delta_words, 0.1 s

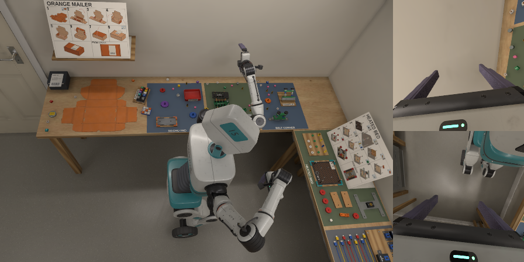R 483 1329 426, 0 100 0, -11 0 99, 128. L 415 1254 1342, -3 42 91, 15 90 -41, 128. Base. Camera 2394, 8 86 51, 100 -10 0

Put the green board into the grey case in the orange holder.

R right 0 L left 11 down 25 near 3 tipnear 5 tipleft 1
